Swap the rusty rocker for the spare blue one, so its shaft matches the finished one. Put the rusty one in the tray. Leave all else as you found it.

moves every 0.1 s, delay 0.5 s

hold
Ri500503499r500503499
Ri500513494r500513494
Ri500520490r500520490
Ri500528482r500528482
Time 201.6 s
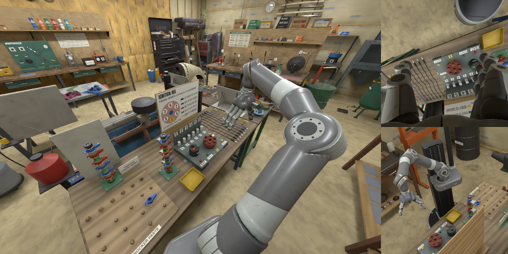C537 R572605408500600500409500459152t500408676i530590678m500590678r470590678e576553310

Ri500522485r500522485
Ri500515489r500515489
Ri500508494r500508494
hold
Rt500501500m500499500
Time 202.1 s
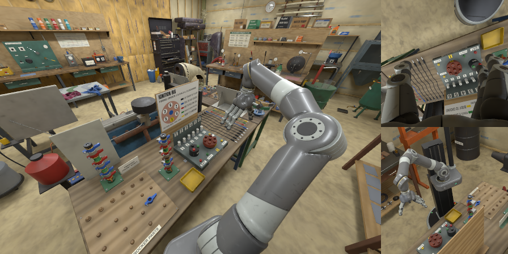C537 R572605408500600500409500459152t500408676i530605672m500590678r470605672e576553310

R495500499500506500500t500509500m500491500
R486499497500516500500t500512500m500488500
R476498494500526500500t500511500m500489500e486487494
R469497493500535500500t500509499m500490499e472477491
R464497492500541500500t500508499m500489499e459471489
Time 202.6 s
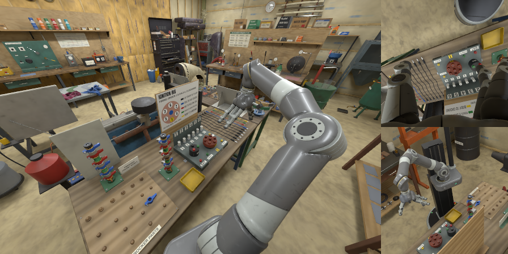C537 R572605408500600500409500459152t500407676i530624658m500590678r470624658e576553310

R462497491500544500500t500507500m500489500e452471489
R462497491500544500500t500507500m500488500e449475489
R462497491500544500500t500507500m500488500e450479490
R462497491501544500500t500508500m500488500e457484490
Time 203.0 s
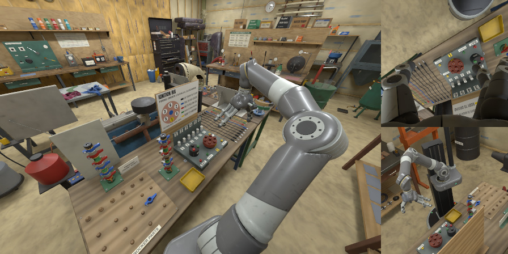C537 R566605406500600500402500482137t500418676i530624658m500579679r470624658e572550309

R464496491501543500500t500508500m500488500e469490490
R465497491500542501500t500508500m500488500
R466498492500541501500t500509500m500488500
R466498492500541500500t500509500m500489500
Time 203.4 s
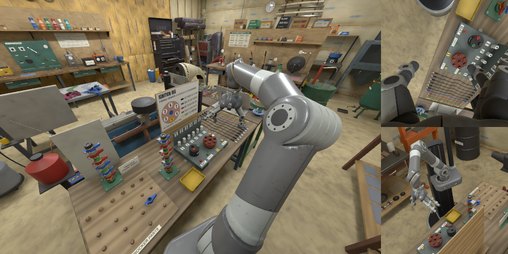C537 R550604403501600499411501546116t500426676i530624658m500566678r470624658e552538304

R465497492500541500500t500510500m500495500
R465497492500540501500t500510500m500495500
R466498492500540501500t500510500
R466498491500541500500t500511500m500498500
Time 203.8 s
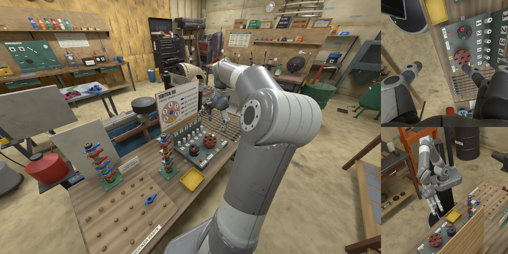C537 R533603399500600500459500591094t500434676i530624658m500551678r470624658e537533300

R466497492500540500500t500502500m500498500
R466498492500539500500t500508499i500499501m500486497r500499501
R467498492500539500500t500505500i500501499m500499500r500501499
R467498492500539501500m500502500
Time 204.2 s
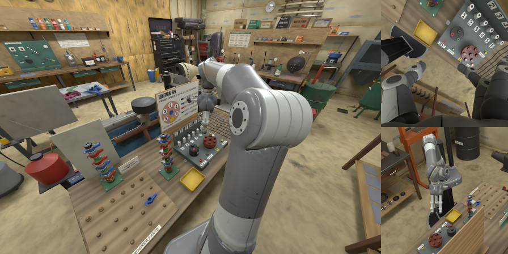C537 R518602395500600500521500598075t500444676i530624658m500542678r470624658e531531297

R467497492500539501500t500503500
R467497492500538500500i500502498r500502498
R467498492500538500500e497500503
R467498492500539500500
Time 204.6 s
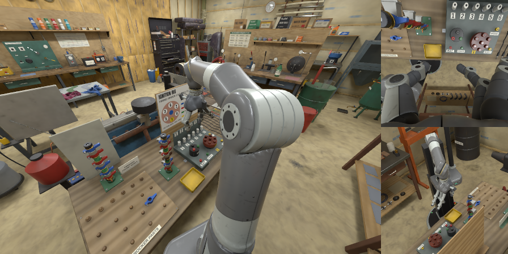C537 R503601392500600500575500567062t500452676i530623658m500538678r470623658e526530296

R468498492500539500500i500503497r500503497
R466498492500538501500
R466498492500538501500
R472498493500534500500
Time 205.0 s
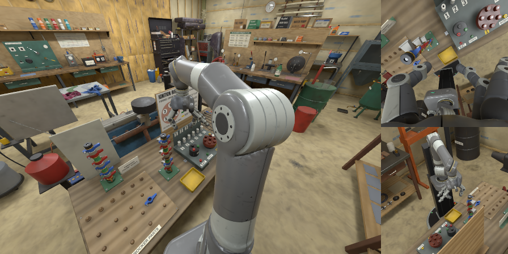C537 R488600388500600500599500513059t500457676i530623659m500539678r470623659e523530296

R480499495500524500500
R487499497500514500500
R494500499500508500500
R497500500500504501500
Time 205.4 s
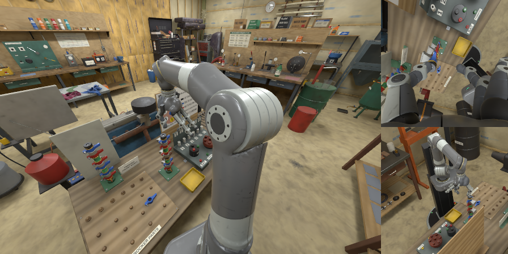C537 R473599384500600500589500454059t500457676i530623659m500539678r470623659e520531298

R499500500500502501500
hold
R500500500
hold
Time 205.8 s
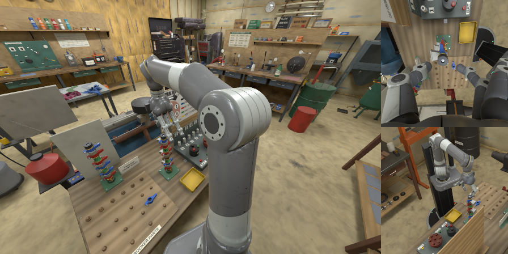C537 R463598382500600500565500424059t500457676i530622659m500539678r470622659e518531300

hold
R500506500t500505500i500502498m500496501r500502498
R500512500
R500516500t500505500m500495500
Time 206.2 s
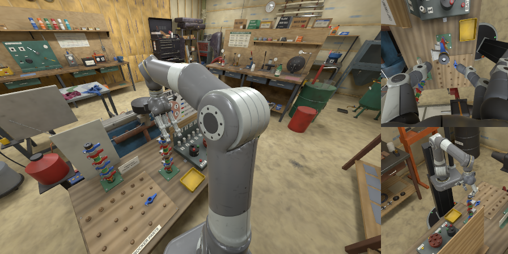C537 R462598382500600500561500421059t500457676i530622659m500539678r470622659e517532300

R500517500t500505500m500494500
R500517500t500506500m500494500
R500515501m500495500
R500512501t500506500m500494500
R500508500t500506500m500494500
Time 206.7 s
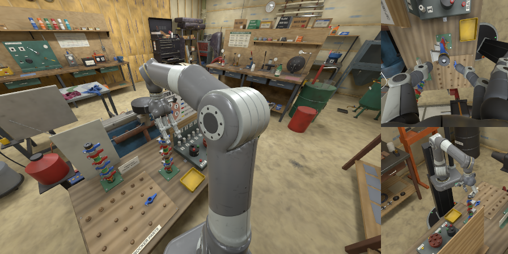C537 R462602382500600500562500421053t500460676i530622660m500536679r470622660e518532300

Rt500506500m500494500
Rt500506500m500494500
Rt500506500m500494500
Rt500501499m500497499
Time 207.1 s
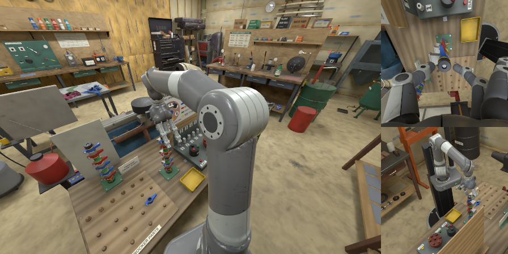C537 R462609382500600500561500421041t500466676i530621660m500530678r470621660e518532301

Rt500510497i500501499m500483494r500501499
Rt500520492i500498502m500469486r500498502
Rt500527489i500494505m500460480r500494505
Ri500492506r500492506
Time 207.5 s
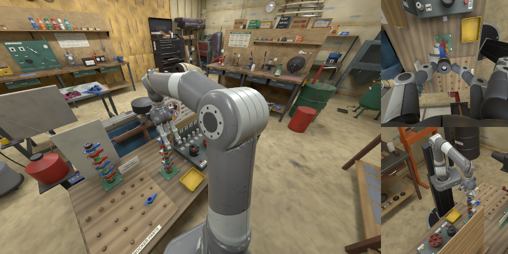C537 R462611382500600500561500421030t500472676i530621660m500525679r470621660e518532301

Rt500526489i500491506m500460480r500491506
Ri500493505r500493505
Ri500492505r500492505
R500499500501499500500i500492505r500492505
R500499500501493500500
R501499500500485500500i500495503r500495503e504501503
R501499501500477500500i500496502r500496502
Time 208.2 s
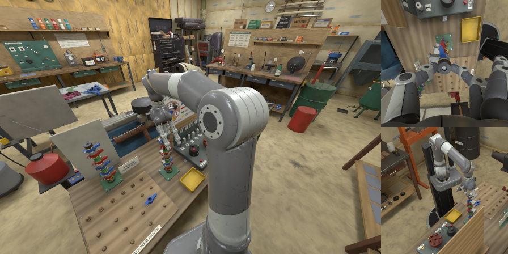C537 R462611382500600500561500421026t500474675i530611668m500523678r470611668e518532301

R501499501500470500500
R500499501500461500500
R501499501500454500500i500497501r500497501
R501499501500451501500
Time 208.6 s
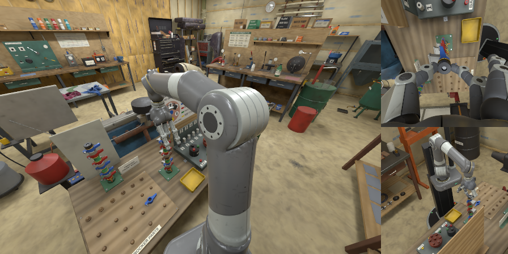C537 R462611382500600500564500423026t500474675i530604672m500523678r470604672e518532301

R500499501500451501500i500497501r500497501
R500499501500451500500i500496501r500496501e507501504
R500499501501450500500
R500499501500450501500
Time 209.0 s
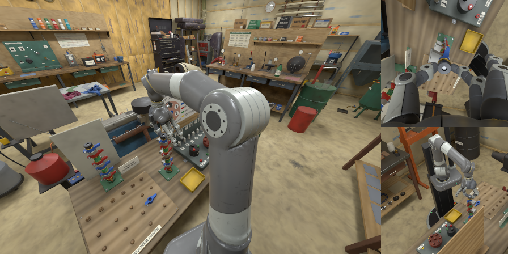C537 R462611382500600500591500459026t500474675i530600674m500523678r470600674e519532302

R500499501500450500500
R500499501500450500500e507503506
R500499501500450500500
R500499501500450500500
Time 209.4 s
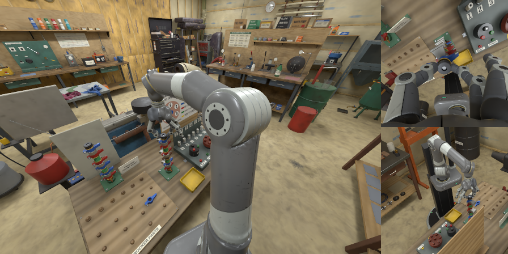C537 R462611382500600500594500533025t500474675i530596676m500523678r470596676e521533304

R500499501500450500500
R500499501499450500500e509504509
R500499501499450500500
R500499501500450500500
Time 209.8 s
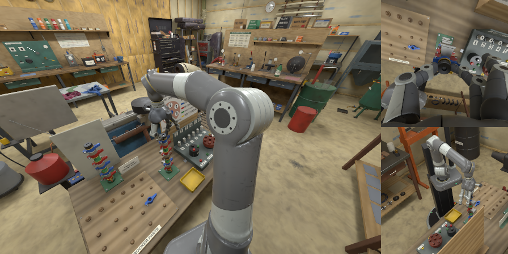C537 R462611382500600500535500594025t500474675i530594676m500523678r470594676e524533306

R499499501500451500500e510504510
R500499501500451500500
R500499501500450500500
R499499500500450500500e511507512
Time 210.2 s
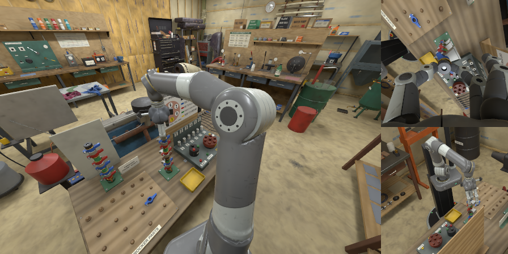C537 R462611382500600500468500595025t500474675i530594676m500523678r470594676e526534308

R500499500499450500500
R500499500500450500500
R500499500500450500500
R500499500500450499500e510509513
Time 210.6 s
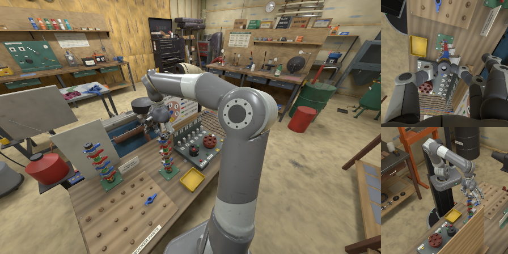C537 R462611382500600500411500546025t500474675i530594676m500522678r470594676e530536311

R500499500500450499500
R500499500500450500500
R500499500500453500500
R500499500500470500500
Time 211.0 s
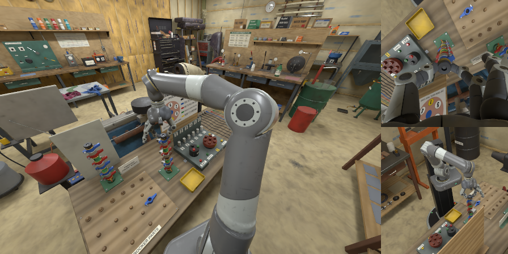C537 R462611382499600500404499471025t500474675i530594676m500522678r470594676e535538315

R500499500500489500500
hold
hold
Rt500521492m500468485
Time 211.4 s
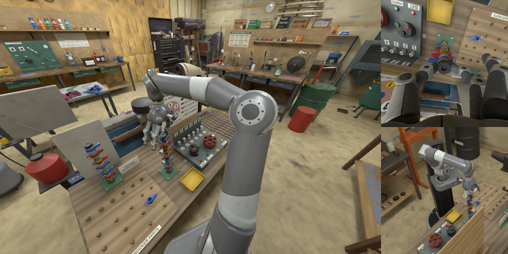C537 R462611382500600500452500412025t500474675i530594676m500523678r470594676e539542321

R500499500501500500500t500508498m500487496
Rt500499500m500501500
Rt500498500m500502500
Rt500497500m500503500
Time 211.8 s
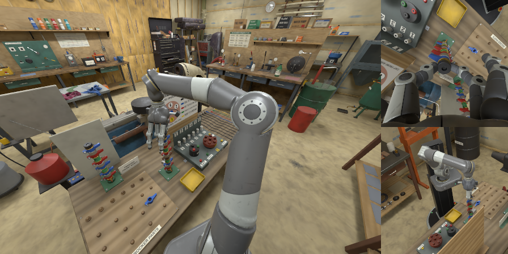C537 R462611382500600499478499402025t500474675i530594676m500523678r470594676e540543322

R500500500500503500500t500496500m500503500e501502502
R500500500500521500500t500495500i500513494m500506500r500513494e498499499
R500500500500540500500t500497500i500520489m500504500r500520489
R499500500500548500500i500517490r500517490
R499500500500550500500i500516489r500516489
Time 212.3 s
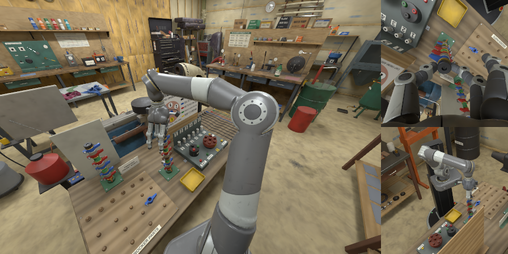C537 R462610382500600500478500402030t500472676i530594676m500525678r470594676e540543322

R500500500499551500500i500512492r500512492e483488482
R501500500500551500500
R500499500500551500500i500506495r500506495
R500500501500551500500
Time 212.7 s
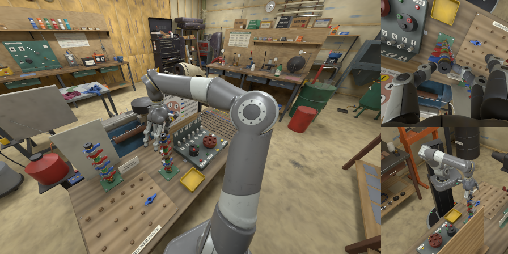C537 R462610382500600500448500415039t500468676i530604672m500530678r470604672e539542320

R500500501500551500500
R500500499500550500500e493496492
R500500500500550500500i500501499r500501499
R501500501500550500500
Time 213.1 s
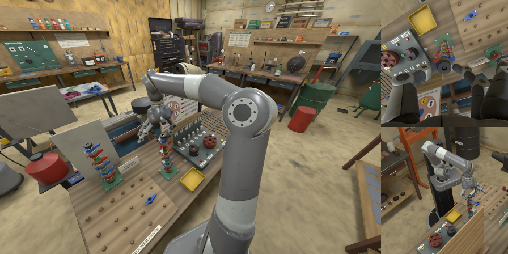C537 R462610382500600500403500476040t500468676i530622660m500530678r470622660e532537313

R500500500500550500500
R501500499501550500500e495497494
R501499500501549500500
R501500500500548500500
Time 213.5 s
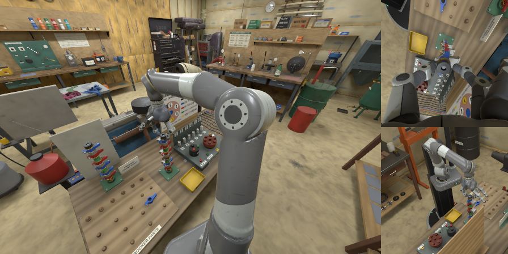C537 R462610382500600500420500561040t500468676i530624657m500530678r470624657e527535309

R499500500500548500500
R500500500500548500500
R501499500500548500500
R501500500500549500500
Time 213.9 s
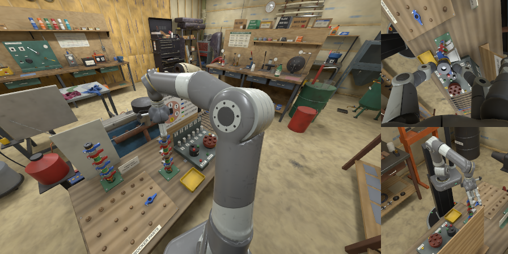C537 R462610382500600500486500599040t500468676i530624657m500530678r470624657e524533306

R500500500500548500500e498499497
R500500499500548500500
R500500500500549500500
R499500499500548500500
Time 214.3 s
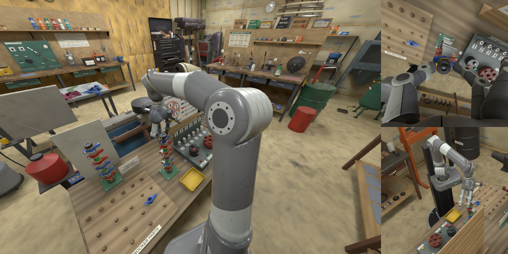C537 R462610382500600500549500587040t500468676i530625657m500530678r470625657e522533304

R500500499500548500500
R501500500500548499500
R500500500500548499500e499500500
R499500500500546500500
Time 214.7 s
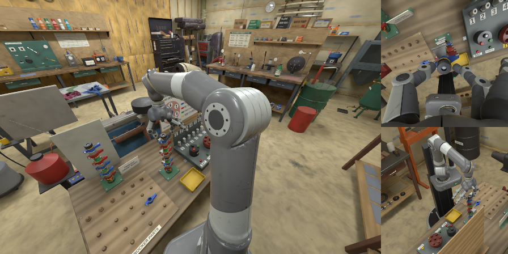C537 R462611382500600500596500529040t500468676i530625657m500530678r470625657e520532303

R500500500500530500500
R500499500500510500500
hold
hold
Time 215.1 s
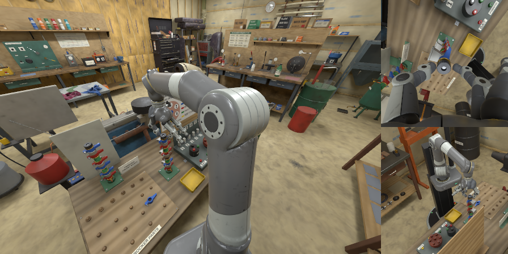C537 R462611382500600500590500456040t500468676i530625657m500530678r470625657e518532301

Rt500503500m500496500
Rt500505500m500494500
R501501500
Rt500505500m500494500
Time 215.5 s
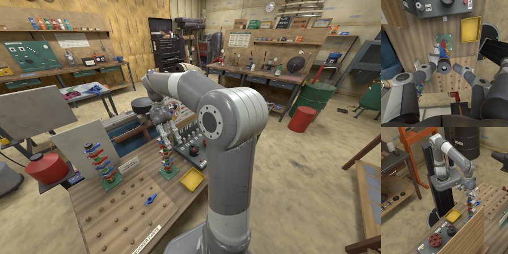C537 R462610382500600500561500421040t500468676i530625657m500530678r470625657e517532301

R500500500t500501500m500498499
R500500500500497500500t500510497i500497503m500484494r500497503
R500500500500479500500t500519493i500493506m500470487r500493506
R500499500500460500500t500527489i500493506m500461481r500493506
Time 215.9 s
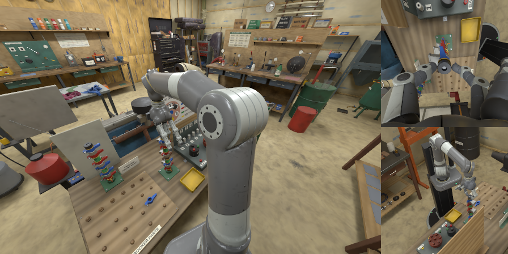C537 R462611382500600500562500421032t500471676i530625657m500526679r470625657e517532301

R500499500500452500500i500492506r500492506
R500499500501451500500t500526489i500492506m500462481r500492506
R500499500500452500500i500492506r500492506e506501503
R501499500500452500500i500492505r500492505
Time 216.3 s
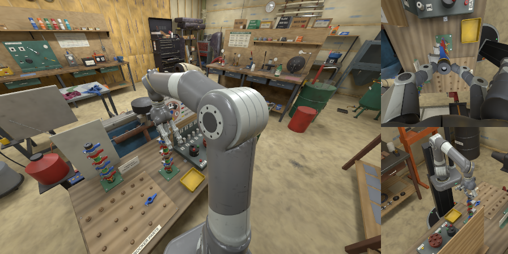C537 R462611382500600500567500425029t500472676i530624658m500524678r470624658e517532301

R501499501500451501500i500492505r500492505
R501499500500451500500i500492505r500492505
R501499500500452500500i500492505r500492505
R501499501500452500500i500492505r500492505e506502505
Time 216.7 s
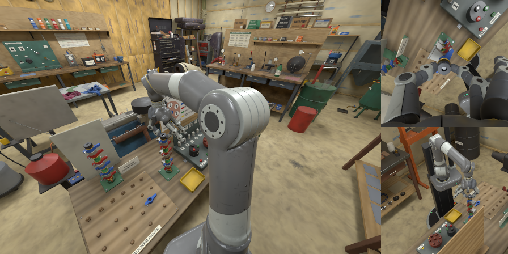C537 R462611382501600500600499498026t500474675i530613666m500523678r470613666e519532302

R501499500500452500500
R501499501499452500500
R501499501500451500500
R501499501500451500500
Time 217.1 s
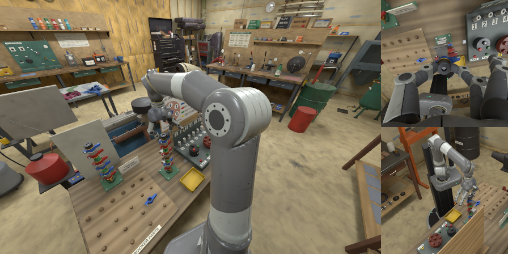C537 R462611382500600500580500560026t500474675i530605671m500523677r470605671e520532303

R501499500500452500500e508503507
R501499501499451500500
R501499501499450500500
R501499501500449500500
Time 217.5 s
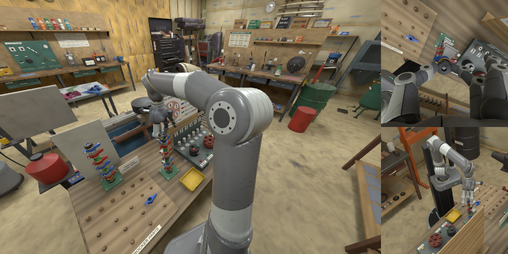C537 R462611382500600500518500598026t500473675i530598675m500523677r470598675e523533305

R501499501500449500500e510503507
R501499501500449500500
R501499501500450500500
R500499500500449500500e511506511
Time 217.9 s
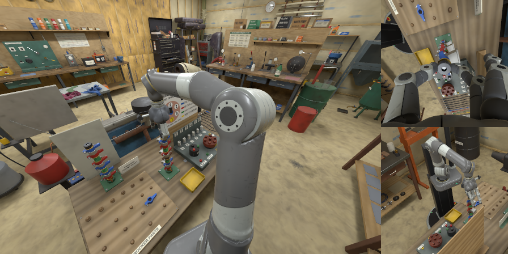C537 R462610382500600500437500578026t500473675i530598676m500523677r470598676e526534308

R500499500500449500500
R501499501500450500500
R500499500500449499500
R500499500500449499500e511508513
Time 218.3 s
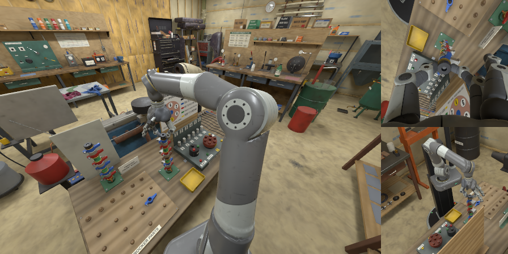C537 R462611382500600500402500519026t500474675i530598676m500523677r470598676e529535310

R501499501500449500500
R501499500500453500500
R500499500501471500500
hold
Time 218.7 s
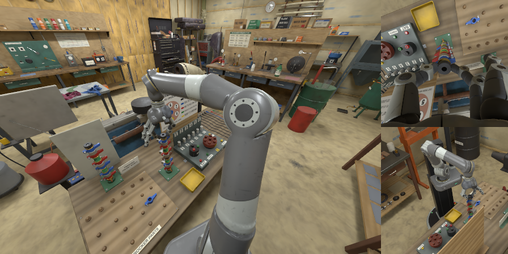C537 R462610382500600500423500436026t500474675i530598676m500523677r470598676e535538315

hold
Rt500521492m500469486
R500499500500500500500t500513496i500499500m500479493r500499500
Rt500505499m500492498
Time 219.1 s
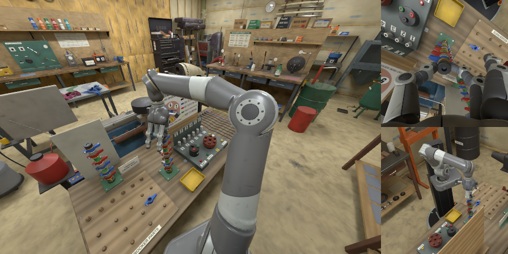C537 R462611382500600500474500403026t500474675i530598676m500523677r470598676e538541319

Rt500499500i500501500m500501500r500501500
Rt500498500i500501500m500502500r500501500
Rt500497499m500502499
Rt500496499m500503499
R500500500500503500500
R500500500500521500500t500499500i500501499m500503500r500501499
R500500500500540500500t500499501i500513492m500503501r500513492
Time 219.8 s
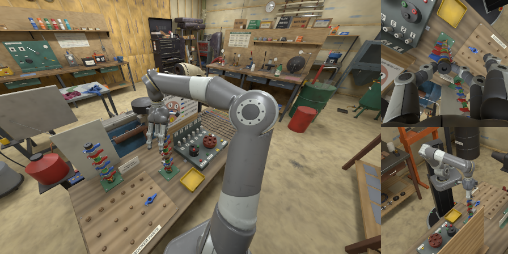C537 R462610382500600500478500402029t500472676i530598675m500525678r470598675e539541319

R499499500500548500500i500519488r500519488e484490484
R500499500500550500500i500520487r500520487
R500499500500551500500t500499500i500513490r500513490
R500500501500551500500i500508493r500508493
R500500501500551500500i500505496r500505496
